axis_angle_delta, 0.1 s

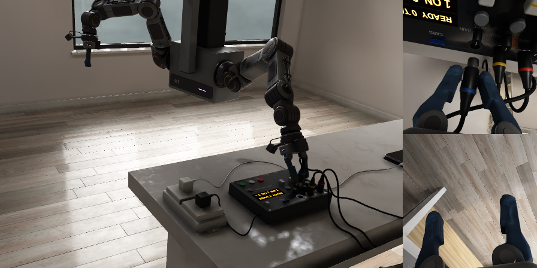R 372 -330 237, 12 4 -99, -47 -88 -9, 72. L 290 700 111, 19 53 -82, -94 33 -1, 19. Base. Camera 1284 1260 645, -67 -65 -37, -72 69 7

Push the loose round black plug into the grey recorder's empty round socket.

right position: 0.0 0.0 0.0
left position: 0.2 0.9 -2.3; rotation: -0.97 -0.25 0.00 3.0; gripper: 0.0
base: 0.0 0.0 0.0
